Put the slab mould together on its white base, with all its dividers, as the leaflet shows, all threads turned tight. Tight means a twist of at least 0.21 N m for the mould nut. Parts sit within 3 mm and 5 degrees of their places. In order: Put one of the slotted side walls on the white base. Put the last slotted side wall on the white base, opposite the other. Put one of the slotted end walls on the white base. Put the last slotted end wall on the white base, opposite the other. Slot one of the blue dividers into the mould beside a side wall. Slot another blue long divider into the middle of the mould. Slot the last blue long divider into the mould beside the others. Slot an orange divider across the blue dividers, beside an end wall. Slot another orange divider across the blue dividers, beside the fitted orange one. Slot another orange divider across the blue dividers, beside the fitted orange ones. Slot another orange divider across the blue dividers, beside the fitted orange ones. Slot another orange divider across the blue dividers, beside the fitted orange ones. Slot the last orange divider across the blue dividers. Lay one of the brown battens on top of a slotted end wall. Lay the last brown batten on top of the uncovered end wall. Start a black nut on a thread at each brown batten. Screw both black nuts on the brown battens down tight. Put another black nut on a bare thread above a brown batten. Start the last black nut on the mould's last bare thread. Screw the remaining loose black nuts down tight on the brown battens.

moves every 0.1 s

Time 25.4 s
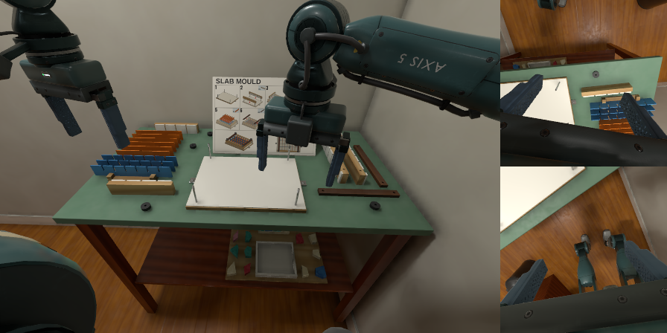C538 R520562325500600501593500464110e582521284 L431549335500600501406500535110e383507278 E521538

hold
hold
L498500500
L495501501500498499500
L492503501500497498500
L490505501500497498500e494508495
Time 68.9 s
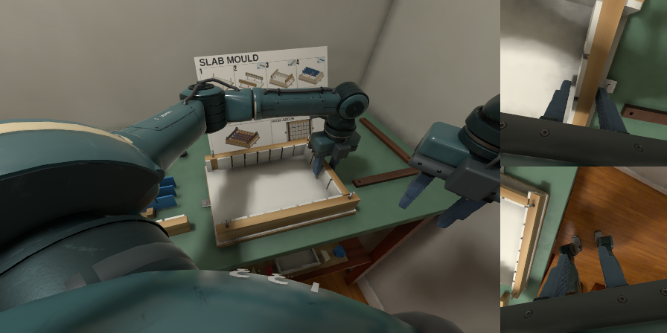C546 R566570295500600500576500436040e613524237 L552610354500600501597499525039e478556345 E540546

hold
R509500496 L499492500
R525500490 L499478500
R539501484 L493466498e493481505
R548501481 L482462494e483482506
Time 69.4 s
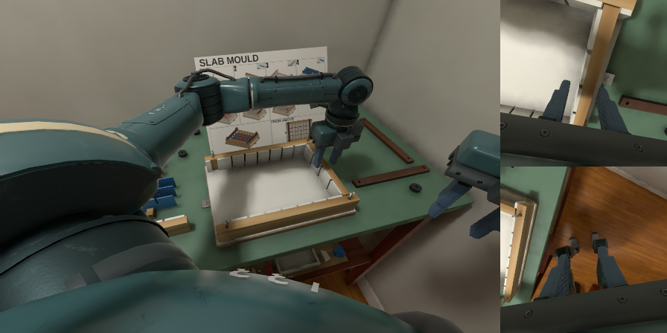C546 R578571290500600500576500436040e617526229 L550600354501600501597499526039e476553346 E540546

R547501481 L475466492499500501500e478485506
R539501485 L476476493e479492504
R525501490 L483487495e485495503
R511500496 Le493498501
L498499500
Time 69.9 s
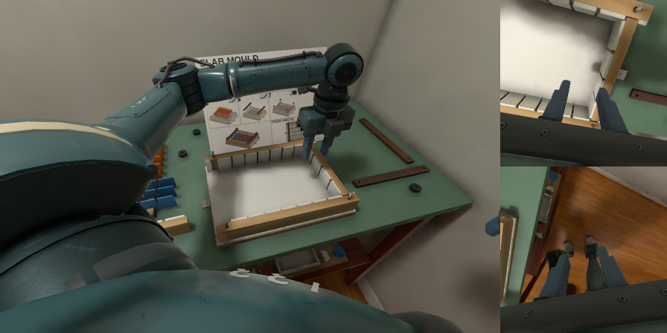C546 R593571284500600500577500436040e622529216 L541591351500600500597500526039e467549348 E540546

hold
hold
hold
B500500501
B496500509
B487500524
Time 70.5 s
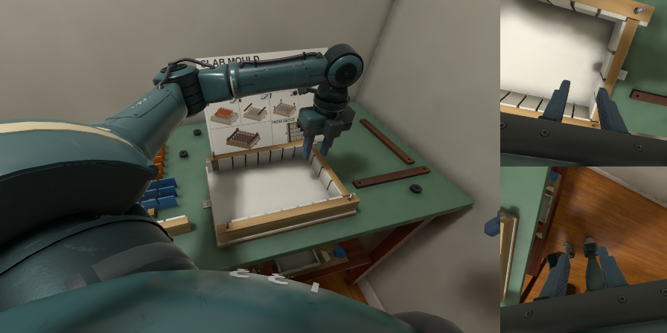C546 R592572284500600500576500436040e622528216 L541592351500600500597500526039e467549348 E540546

B478500541
B471501555
B467501563
B465500567
B466500565
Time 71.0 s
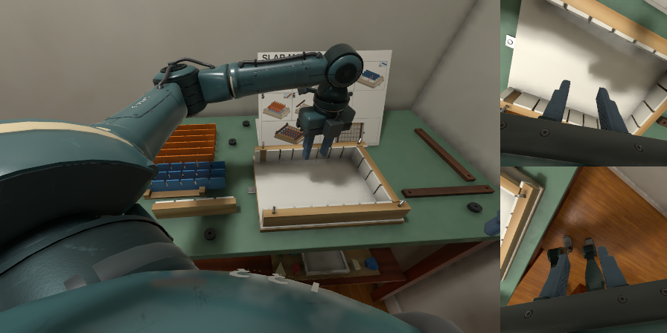C546 R592572284500600500576500436040e622528216 L541592351500600500597500526039e467549348 E540546

B471500556
B478500544
L502501500 B485500530
hold
hold
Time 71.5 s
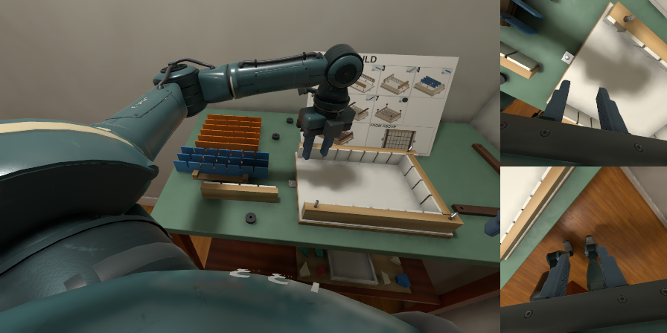C546 R593571284501600500576500436040e623528216 L542591351500600500597500526039e468549349 E540546

hold
hold
hold
L483503496500488500500
L467508492500476500500
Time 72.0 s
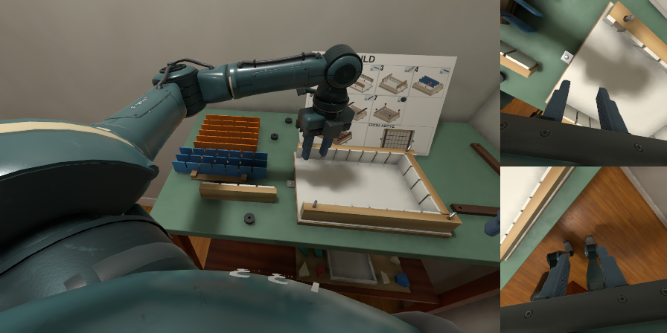C546 R592572284500600500576500436040e622528216 L539592350500600500595500532039e465549349 E540546

L454510489500468500500
L449511487500464500500
L447512486500461500500
L447512487500461500500
L447511487500462501500
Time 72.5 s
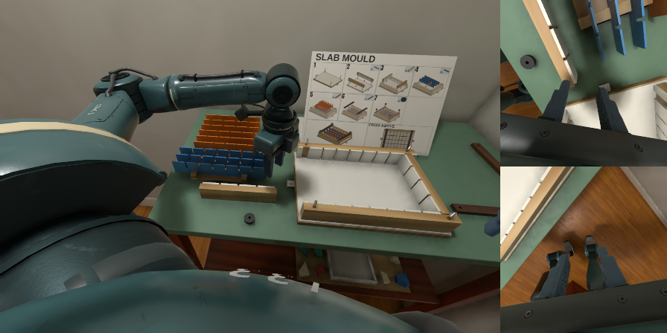C546 R593572284500600500576500436040e622528216 L512598343501600501555499584039e437551345 E540546

L448511487499463501500
L457509489499469500500
L468507492500477500500
L483504496500487501500
L494502499
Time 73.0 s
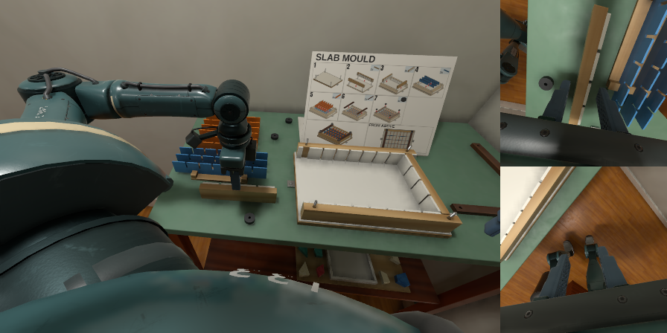C546 R593571284500600500576500436040e622528216 L492603338501600501508499600039e417547336 E540546

hold
L500500500
L500501500
L501509501
L501518502
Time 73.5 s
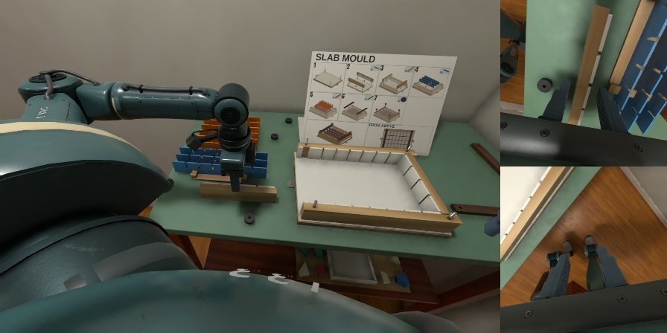C546 R593572284500600500576500436040e622528216 L492606338500600500508500600039e417548336 E540546

L500521501
L500519500
L500518500
L500516500
L500510500
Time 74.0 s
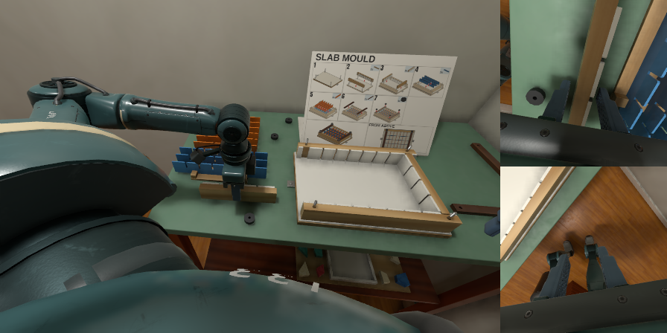C546 R593572284500600500576500436040e622528216 L492615338500600500508500600039e418551336 E540546

hold
hold
L500500500500500500462
hold
hold
hold
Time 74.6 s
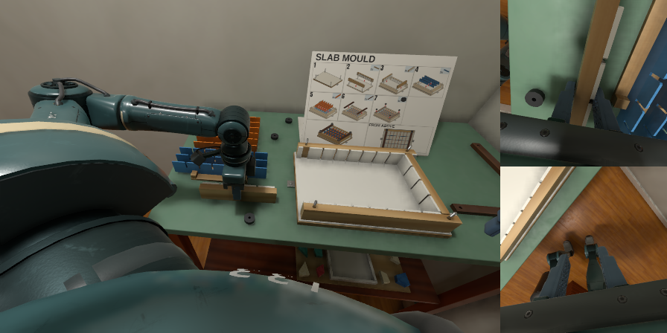C546 R593572284500600500576500436040e622528216 L492616339500600500508500600023e418551336 E540546

hold
hold
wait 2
L500481500e500491501
L500461501
L500446501
